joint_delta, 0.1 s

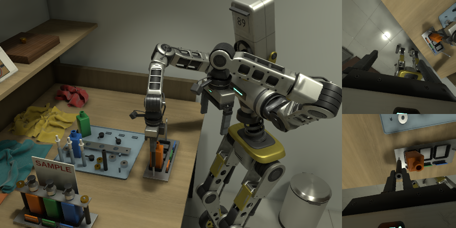R joints 107 11 -113 82 -70 74 96, 470 -15 173, 0 0 -100, -52 -85 0, 17. L joints 154 44 -123 95 -46 103 -136, 370 235 443, 0 0 -100, 0 -100 0, 110. Torso joints 439. Base. Camera 820 892 977, -35 -76 -55, -92 40 4

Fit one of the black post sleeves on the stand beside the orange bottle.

R459493477498468459509495 B500500500
